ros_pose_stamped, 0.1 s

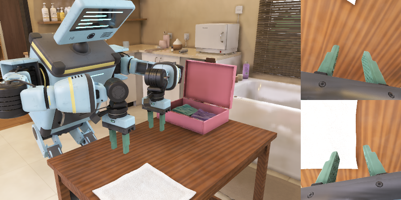R 546 -143 859, 0 -1 -100, -100 -10 0, 46. L 522 77 856, -1 1 -100, -100 -9 1, 44. Base. Camera 1161 -642 1287, -65 70 -31, 74 68 -3
right_pose: {position: {x: 0.5462, y: -0.1432, z: 0.8595}, orientation: {x: 0.740, y: -0.673, z: 0.003, w: 0.001}}
right_gripper: {position: 0.0460}
left_pose: {position: {x: 0.5220, y: 0.0768, z: 0.8558}, orientation: {x: 0.739, y: -0.673, z: -0.005, w: 0.001}}
left_gripper: {position: 0.0443}
base: {forward: 0.0000, left: 0.0000, turn_left: 0.000}

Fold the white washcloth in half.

right_pose: {position: {x: 0.5462, y: -0.1436, z: 0.8595}, orientation: {x: 0.740, y: -0.673, z: 0.003, w: 0.001}}
left_pose: {position: {x: 0.5220, y: 0.0764, z: 0.8559}, orientation: {x: 0.739, y: -0.673, z: -0.006, w: 0.000}}
base: {forward: -0.0009, left: 0.0048, turn_left: -0.092}
